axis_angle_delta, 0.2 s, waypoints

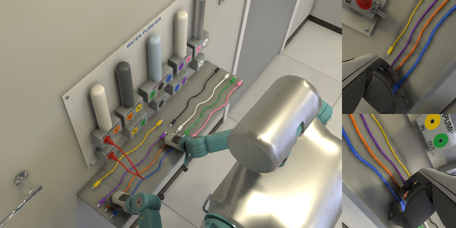R 438 -165 899, 13 -26 -96, 99 3 12, 5, tips 18 32 106, 18 61 107, 7 43 74. L 431 179 899, 8 26 -96, -100 4 -7, 5, tips 18 -32 107, 18 -62 107, 7 -43 74. Base. Camera -47 496 2273, 35 -46 -81, -79 -61 0

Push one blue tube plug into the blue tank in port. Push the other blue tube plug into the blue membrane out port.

right position: 0.0 0.0 0.0; gripper: 0.5; thumb: 0.0 0.0 0.0; index: 0.0 0.0 0.0; middle: 0.0 0.0 0.0
left position: -0.3 0.0 -0.1; rotation: -0.07 1.00 0.01 3.5; gripper: 0.7; thumb: 0.0 0.0 0.0; index: 0.0 0.0 0.0; middle: 0.0 -0.1 0.0
base: 0.0 -0.1 0.0
